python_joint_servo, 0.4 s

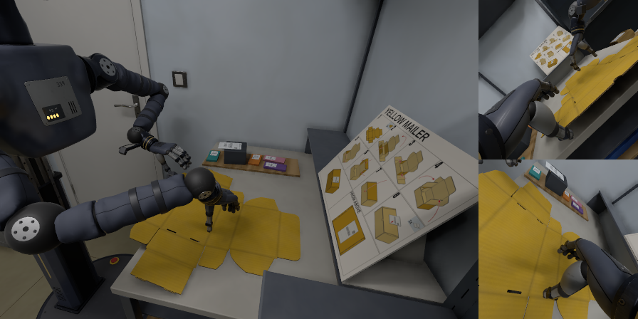R joints 49 12 -47 70 64 -70 -42, 592 0 72, 1 0 -100, 24 97 1, 87, tips 16 -3 124, 21 97 125, 3 101 125, -12 97 122, -28 97 106. L joints 24 70 -92 140 -53 -68 97, 362 197 97, 57 -4 -82, -79 23 -56, 85, tips 15 3 125, 21 -97 126, 4 -97 125, -12 -97 122, -28 -97 106. Torso joints 778. Base. Camera 745 -518 564, -16 87 -47, 98 21 4
right.servo_j([0.849, 0.218, -0.821, 1.216, 1.125, -1.216, -0.729])
right.gripper.move(0.087)
right.move_thumb(0.016, -0.003, 0.124)
right.move_index(0.021, 0.097, 0.125)
right.move_middle(0.003, 0.101, 0.125)
right.move_ring(-0.012, 0.097, 0.122)
right.move_little(-0.028, 0.097, 0.106)
left.servo_j([0.423, 1.216, -1.598, 2.436, -0.928, -1.182, 1.697])
left.gripper.move(0.085)
left.move_thumb(0.015, 0.003, 0.125)
left.move_index(0.021, -0.097, 0.126)
left.move_middle(0.004, -0.097, 0.125)
left.move_ring(-0.012, -0.097, 0.122)
left.move_little(-0.028, -0.097, 0.106)
torso.move(0.778)
base.move(0.000, 0.000, 0.000)

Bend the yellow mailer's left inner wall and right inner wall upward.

right.servo_j([0.545, 0.566, -0.670, 1.793, 1.172, -1.050, -0.764])
right.gripper.move(0.086)
right.move_thumb(0.015, -0.002, 0.124)
right.move_middle(0.004, 0.098, 0.125)
left.servo_j([0.475, 1.512, -1.587, 2.328, -1.358, -0.683, 1.945])
left.move_index(0.021, -0.096, 0.126)
left.move_little(-0.028, -0.098, 0.106)
base.move(0.000, 0.000, -0.001)
